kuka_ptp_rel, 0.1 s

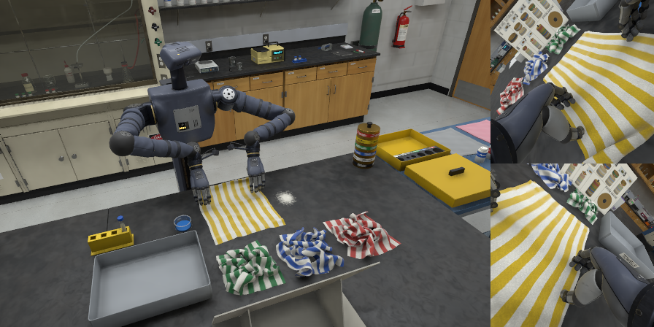R joints 96 18 -119 126 -135 82 -57, 422 -35 30, -1 0 -100, 100 -8 -1, 51, tips 15 14 124, 21 80 125, 4 80 125, -13 80 122, -28 83 109. L joints 42 62 -61 132 38 -68 50, 438 190 30, 0 0 -100, -95 32 0, 52, tips 15 -13 124, 21 -80 126, 4 -80 125, -13 -80 122, -28 -83 109. Torso joints 727. Base. Camera 1549 -281 899, -79 31 -52, 40 92 -5

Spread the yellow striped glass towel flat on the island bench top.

R: PTP_REL {A1 -0.64, A2 -0.19, A3 -0.63, A4 -0.30, A5 -1.10, A6 -0.12, A7 0.24}
R: GRIP(51.6)
L: PTP_REL {A1 -0.57, A2 -0.22, A3 -0.37, A4 -0.49, A5 -0.88, A6 0.58, A7 0.10}
L: GRIP(51.8)
